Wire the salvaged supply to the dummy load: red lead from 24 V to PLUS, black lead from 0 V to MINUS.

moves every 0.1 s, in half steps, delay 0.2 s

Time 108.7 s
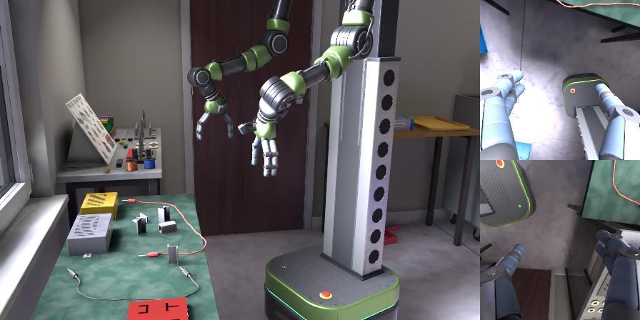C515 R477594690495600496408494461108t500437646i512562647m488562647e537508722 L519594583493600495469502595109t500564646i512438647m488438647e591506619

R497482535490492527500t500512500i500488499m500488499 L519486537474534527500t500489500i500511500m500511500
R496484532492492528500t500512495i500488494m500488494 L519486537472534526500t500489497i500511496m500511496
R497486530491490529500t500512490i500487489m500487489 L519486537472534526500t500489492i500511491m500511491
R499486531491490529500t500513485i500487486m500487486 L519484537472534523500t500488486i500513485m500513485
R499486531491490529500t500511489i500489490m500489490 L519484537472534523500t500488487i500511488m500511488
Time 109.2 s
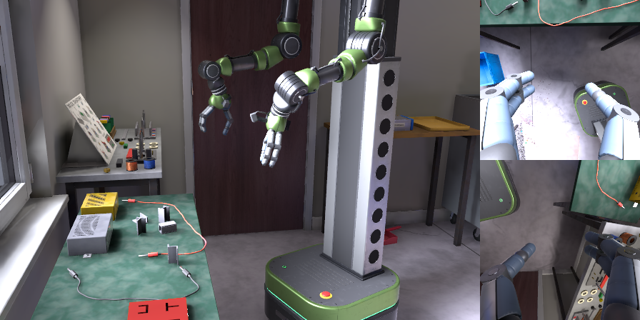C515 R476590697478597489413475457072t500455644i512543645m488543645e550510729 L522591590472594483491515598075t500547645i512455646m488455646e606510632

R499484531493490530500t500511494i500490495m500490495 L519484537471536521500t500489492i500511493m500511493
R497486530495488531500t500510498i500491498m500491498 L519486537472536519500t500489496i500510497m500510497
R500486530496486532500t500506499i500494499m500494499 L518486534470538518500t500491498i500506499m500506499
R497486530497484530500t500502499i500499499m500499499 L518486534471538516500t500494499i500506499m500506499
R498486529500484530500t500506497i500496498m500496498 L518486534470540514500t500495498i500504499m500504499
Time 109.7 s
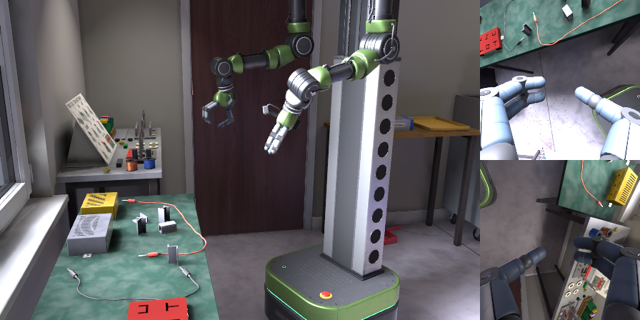C515 R475587703459589481424455453035t500473630i512525631m488525631e563509734 L525588598452584474511535593038t500528630i512474631m488474631e619510641

R497486530505482525500t500502500i500498500m500498500 L517486536472540510500t500499500i500502500m500502500
R497486530509480521500t500505498i500496499m500496499 L517486536473542508500t500495498i500503499m500503499
R496484529515480515500t500499501i500501501m500501501 L518486534474542506500t500501501i500500501m500500501
R496486529519480508500t500499501i500500501m500500501 L518486534475544505500
R496484529519480503500 L516486534477544501500
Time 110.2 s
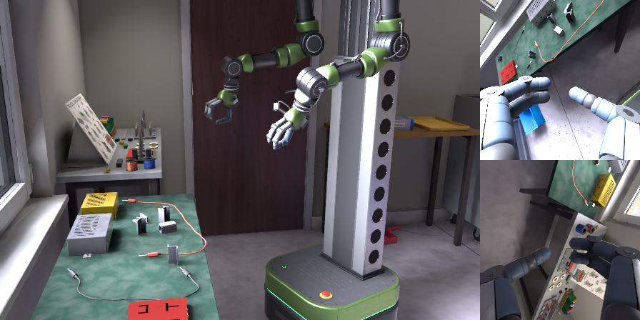C515 R474584709446580476440443444024t500479628i512521630m488521630e574508737 L528585605437573474531554578025t500521628i512479630m488479630e629508647

R494484528520480501500 L514484533479544500500
R494484528520482501500 L516486534480544499500
R497486528521482500500 L516484534480544499500
R497484528521482500500 L516484534480546499500
R496484529521480500500 L516484534480546499500
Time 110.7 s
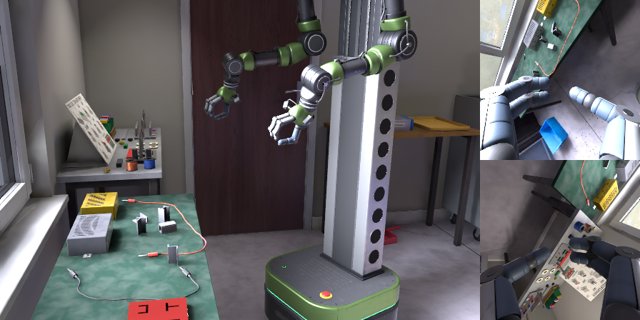C515 R473581715446581478451449429025t500478629i512521631m488521631e575507737 L531582612429569484551566555026t500522629i512479631m488479631e635507649

R494484528522480501500 L516486534480546499500
R494486528522480501500 L516486534479544498500
R495486527521480500500 L516486534479544498500
R494484528521480500500 L514484533476544498500
R494484528521480500500 L514484533475542500500
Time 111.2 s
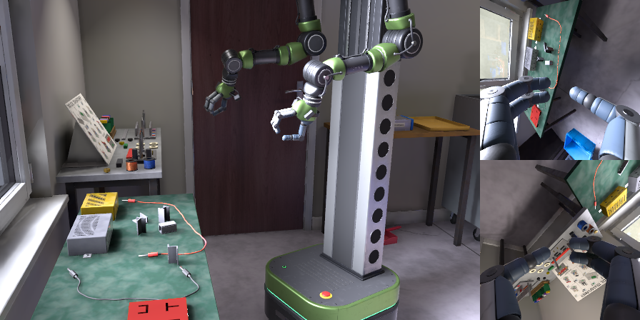C515 R472579721449584483462461416025t500478629i512521631m488521631e575507736 L534579619427568497566571526026t500522629i512479631m488479631e639505649

R494484528521480500500 L514484533473542499500
R497484528519480499500 L516484534472540501500
R497484528520480497500 L513484534470540500500
R496484529518480496500 L515484535470538502500
R494486528518478496500 L515484535468536501500
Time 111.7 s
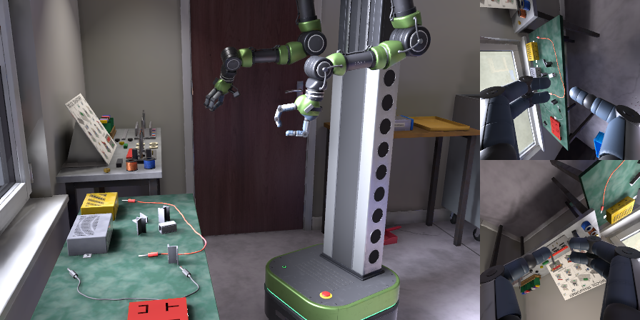C515 R470576727452587488475473407025t500478629i512521631m488521631e576507736 L537576626428569507569572492026t500522629i512479631m488479631e645504647

R494486528518478496500 L513484534467536503500
R494484528518478496500 L515484535465534502500
R494484528518478496500 L513484534463534501500
R494484528518478496500 L515484535463534501500
R495486527519480494500 L515484535463532501500
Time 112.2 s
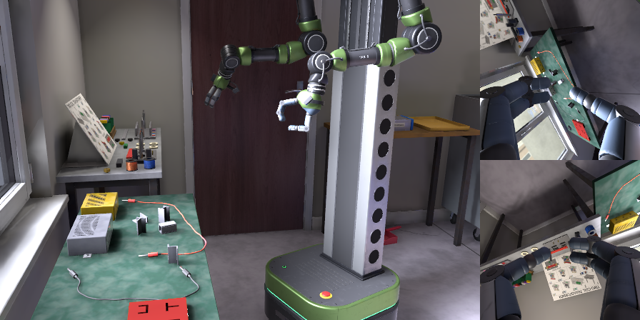C515 R469573733456589492489486402025t500478629i512521631m488521631e576507735 L540573633430571509562567459026t500522629i512479631m488479631e652502640

R494484528519480494500 L515484535463532501500
R494484528518480492500 L514484537462532500500
R494484528516482491500 L513484534462530500500
R494486524515484490500 L513486532466528500500
R495488522514486491500 L510488528471522498500
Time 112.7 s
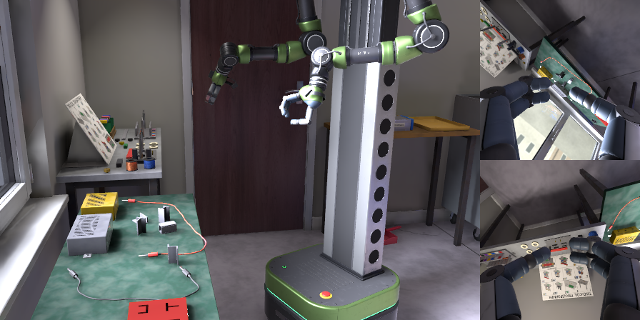C515 R468570739460592498504499400025t500478629i512521631m488521631e575508734 L543570640432573506549552430026t500522629i512479631m488479631e653500626

R499492515 L508492520482514500500
hold
hold
hold
hold
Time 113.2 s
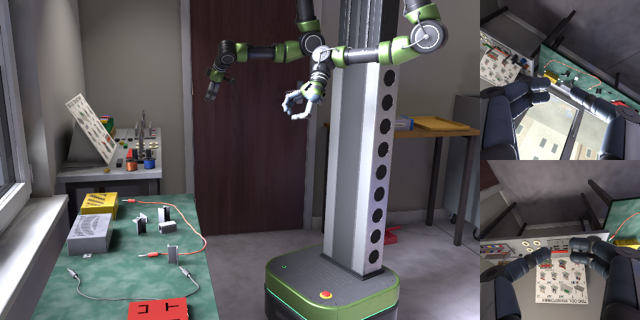C515 R467568743465594502513507401025t500478629i512521631m488521631e574508733 L545568645433574503538537415026t500522629i512479631m488479631e649501617

hold
L500500500 B503502499
B509505498
B517510496
B524514494
B530518491
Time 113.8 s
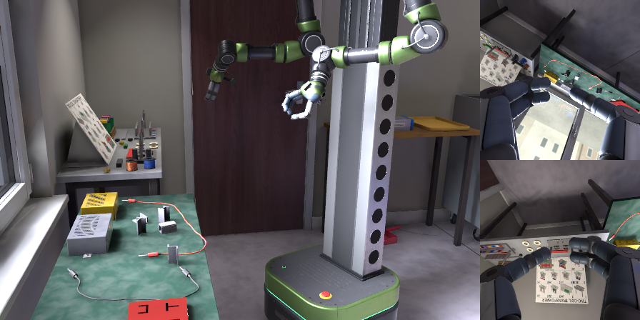C515 R467567742465594502512507401025t500478629i512521631m488521631e573508732 L544567644433574503537537415026t500522629i512479631m488479631e648501615

B536521490
R497500496 B541524489
B546527488
B551529486
B555532485
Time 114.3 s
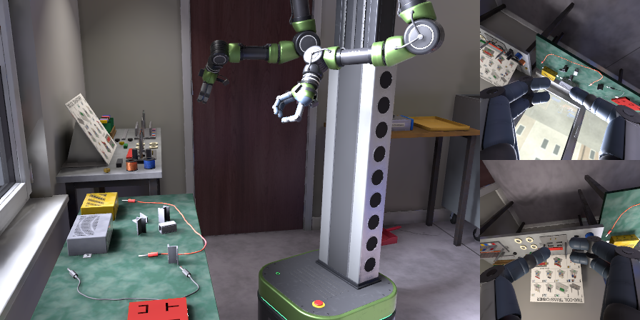C515 R459567729465594503509507401025t500478629i512521631m488521631e566508716 L534568629433574505535537414026t500522629i512479631m488479631e636501597

B558533484
B561535484
B563536483
B564537483
B564537483
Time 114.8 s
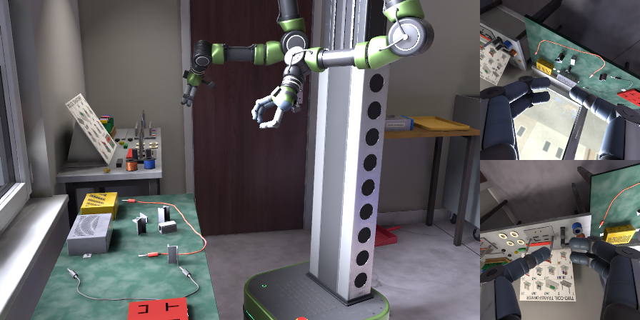C515 R445567707466594505504507400025t500478629i512521631m488521631e550508688 L514568603433574508530537412026t500522629i512479631m488479631e615501566

B563537483
B562536483
B560534484
B557533485
B554531485
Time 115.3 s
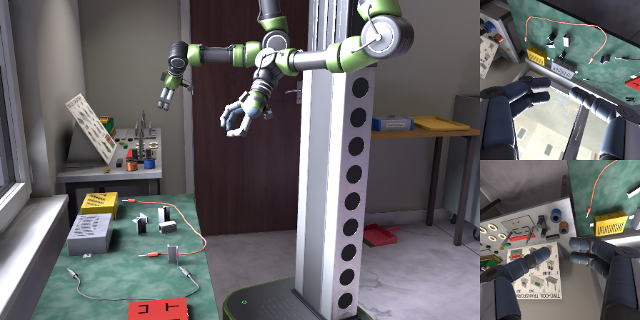C515 R427568683466594507498507400025t500478629i512521631m488521631e531508657 L489568574434574513524537410026t500522629i512479631m488479631e588501531

B550529486
B545526488
B540523489
B534520491
B528517492
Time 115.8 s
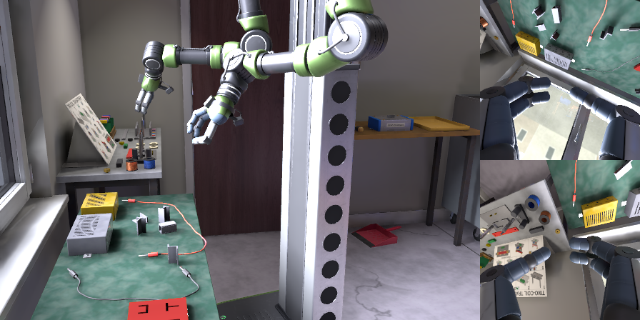C515 R411568663467594509492507401025t500478629i512521631m488521631e514508633 L468568552435574516520537409026t500522629i512479631m488479631e564501504

B521513494
B515508496
B508504498
hold
hold
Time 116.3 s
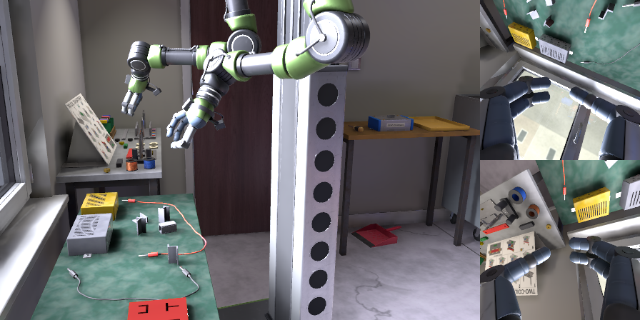C515 R403567654467594510490507401025t500478629i512521631m488521631e506508621 L457568541435574518517537409026t500522629i512479631m488479631e552500491

hold
hold
hold
hold
R500502500 L500502500
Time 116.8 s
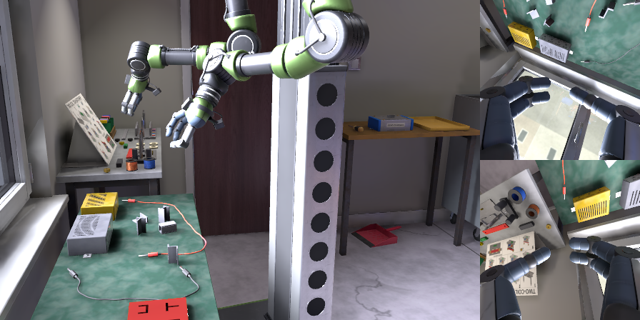C515 R403568655467594510490507401025t500478629i512521631m488521631e505508620 L457568542435574518517537409026t500522629i512479631m488479631e551501490

R502510501e500510500 L502508501e500510500
R502520501e500522500 L502520501e500522500
R502534501e500536500 L502534501e500536500
R502544501e500546500 L502546501e500546500
R500558500e500552500 L500558500e499552502
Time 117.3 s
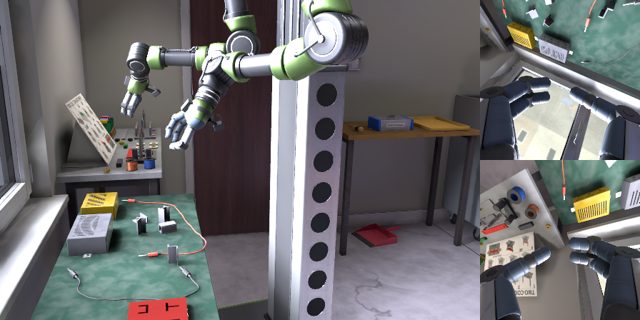C515 R403569654467594510490507401025t500478629i512521631m488521631e505509620 L456569541435574518517537409026t500522629i512479631m488479631e551502490

R500566500e498554499 L500566500e498556501
R500562500e498554499 L500562500e499556502
R502558501e500554500 L502558501e500554500
R502554501e500554500 L502554501e500554500
R502556501e500554500 L502554501e500554500
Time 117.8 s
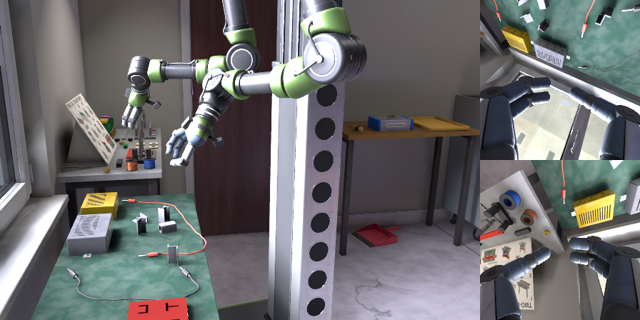C515 R403581654467594510490507401025t500478629i512521631m488521631e505519620 L456581541435574518517537409026t500522629i512479631m488479631e551512491

R502552501e500554500 L500552500e500554500
R500550500e500554500 L500550500e500554500
R500550500e500554500 L500552500e500554500
R502554501e500554500 L502554501e500554500
R502554501e500554500 L502554501e500554500
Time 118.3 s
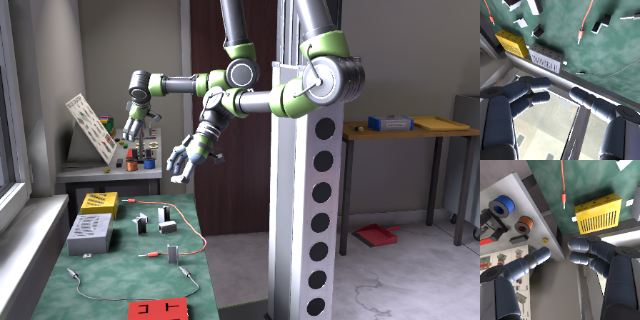C515 R403592654467594510490507401025t500478629i512521631m488521631e505530620 L456592541435574518517537409026t500522629i512479631m488479631e551523491

R502554501e500554500 L502554501e500554500
R502554501e500554500 L500554500e500554500
R500554500e500554500 L500554500e500554500
R500552500e500554500 L500552500e500554500
R500552500e500554500 L502552501e500554500
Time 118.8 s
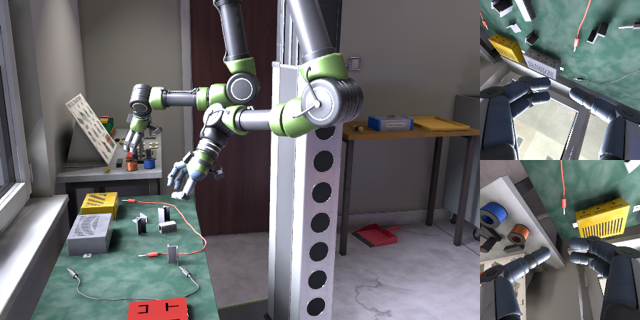C515 R403603654467594510490507401025t500478629i512521631m488521631e505541620 L456603541435574518517537409026t500522629i512479631m488479631e551534491

R502550501e500554500 L502550501e500554500
R502552501e500554500 L502550501e500554500
R502552501e500554500 L500552500e500554500
R500548500e500554500 L500548500e500554500
R500540500e500554500 L500540500e502552499
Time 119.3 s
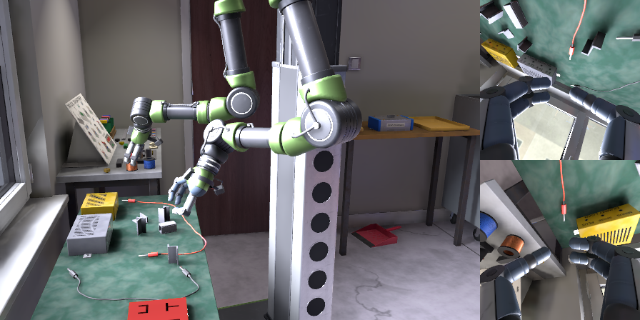C515 R403614654467594510490507401025t500478629i512521631m488521631e505552620 L456614541435574518517537409026t500522629i512479631m488479631e551545491

R500528500e500540500 L500528500e502540499
hold
L502506501
hold
hold
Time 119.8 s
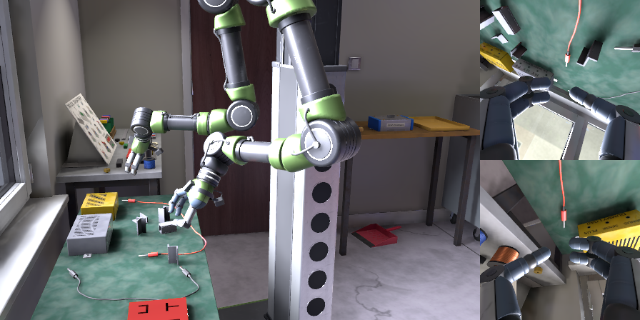C515 R403621654467594510490507401025t500478629i512521631m488521631e505562620 L456621541435574518517537409026t500522629i512479631m488479631e551555490

hold
R502514501499500504500 L489508503503502497500
R502528501499500510500 L478518505506504493500
R502540499498500516500 L469524508507508487500
R502544499497500518500 L466526510507510483500
R501542498494502509500 L466524510501510480500
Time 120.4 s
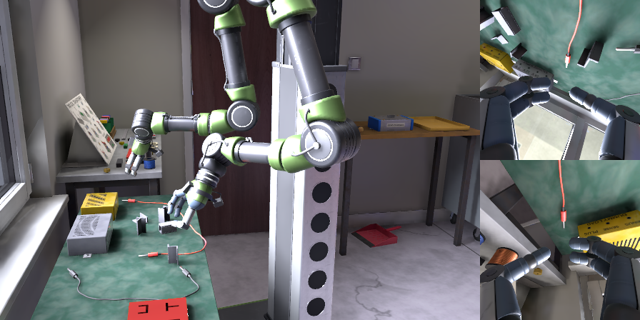C515 R403623654465593510490506401025t500478629i512521631m488521631e505562620 L455623542436575519517538409026t500522629i512479631m488479631e551555492

R498540499491504496500 L467524508495508478500
R496538499491504479500 L469522508489506472500
R494536498490504466500 L469522508483506464500
R494536498491502463500 L471524509479504461500
R494534498493502465500 L473524509479502463500
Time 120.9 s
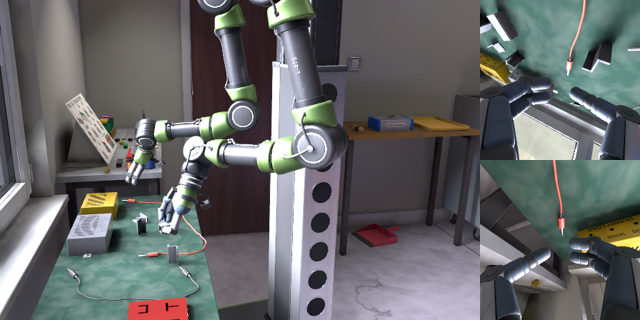C515 R403632654463593507488502401025t500478629i512521631m488521631e505562620 L449628544449583523517536408026t500522629i512479631m488479631e546559503

R498534499495500472500 L477526508480500468500
R498534499496500476500 L481528508480500472500
R501532498497500481500 L486530505482500473500
R499530498498500485500 L491532504484500475500
R501520498498500491500 L493534502484500475500
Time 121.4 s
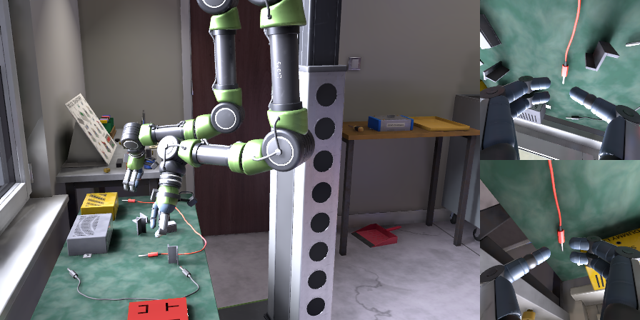C515 R402640654485599502487500401025t500478629i512521631m488521631e491564622 L443634545471595511522518404026t500522629i512479631m488479631e529563513

L498536501485500477500
L499534502488500482500
L502530501491500487500
L502520501
hold
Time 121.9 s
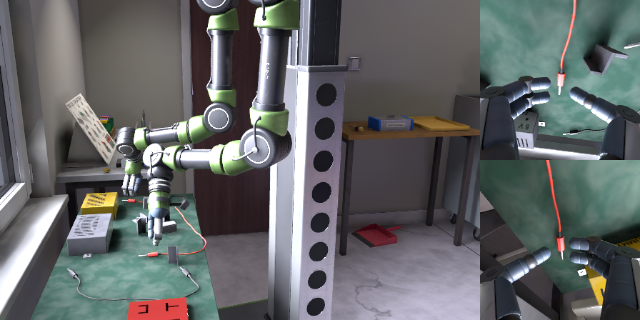C515 R402644653491600501487500401025t500478629i512521631m488521631e487564623 L442641546488599500523503403026t500522629i512479631m488479631e517564521

hold
hold
L500500500500500500500
hold
hold
hold
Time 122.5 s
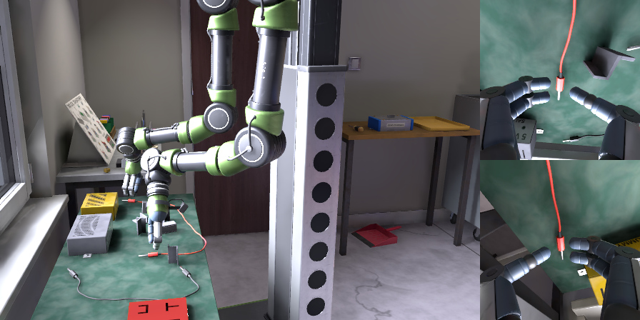C515 R402644654491600501487500401025t500478629i512521631m488521631e487564623 L442644546491600498523500403026t500522629i512479631m488479631e515564522

hold
hold
hold
R504498501 L504500499
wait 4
R502510499 L500510500500498500500
R502522499 L501522498500496500500
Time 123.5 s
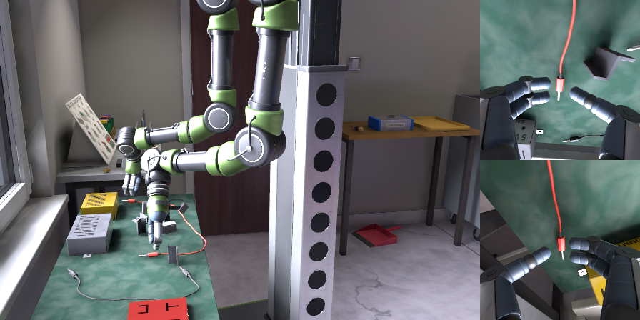C515 R402644654491600501487500401025t500478629i512521631m488521631e487564623 L442644546491600498523500403026t500522629i512479631m488479631e515564522

R501532498 L501532498
R501534498 L501534498
R500530500 L500530500
R502524501 L500524500
R502518501 L502518499
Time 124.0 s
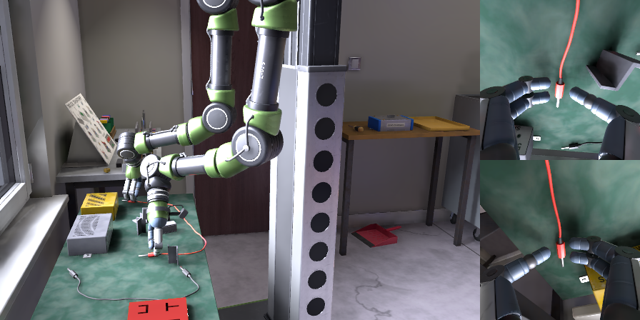C515 R402649654491600501487500401025t500478629i512521631m488521631e485564623 L442649545491600498525500403026t500522629i512479631m488479631e513564523

R502514499 L502516499
hold
R502506499
hold
Lt500500501
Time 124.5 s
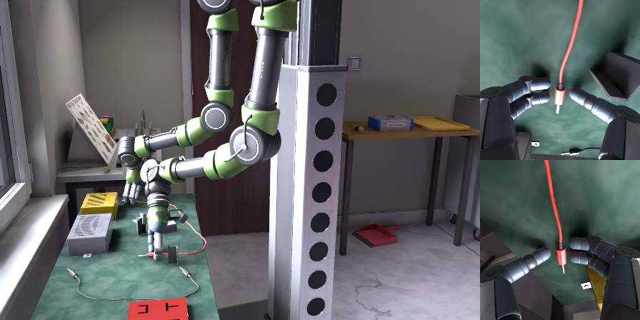C515 R402652654491600501487500401025t500478629i512521630m488521631e484564623 L442652545491600498525500403026t500522629i512479630m488479631e512563524

Ri500501500
hold
R502504499t500504501i500496500m500495500 Lt500496501i500505500m500505499
R505500497 L502502501
Ri500496501m500495500 Lt500496501m500505500
Rt500504501i500496501m500495500 Lt500496501i500504500m500505500
Rt500504501i500495500m500495500 Lt500496500i500505500m500505500
Rt500504500i500495500m500495500 Lt500496501m500505500
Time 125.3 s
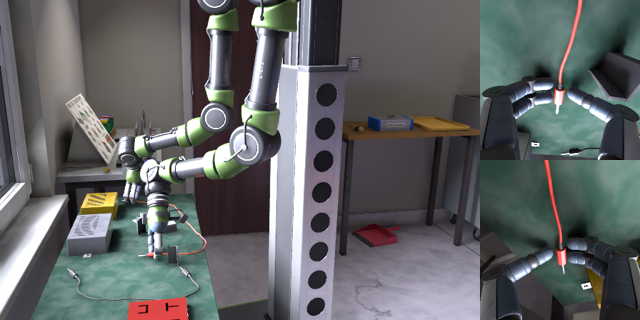C515 R402652654491600501487500401018t500482629i512517630m488516631e484564623 L442652545491600497525500403018t500519629i512483630m488483630e512563524

Rt500505500i500495500m500495500 Lt500496501i500505500m500505500
Rt500500501i500495500m500500499 Lt500501501i500505500m500499500
Rt500499500i500495500m500500499 Li500505500m500499499
Rt500501500i500499499m500499499 Lt500500501i500499500m500501499
Rt500508495i500495496m500492496 Lt500492496i500504497m500508497
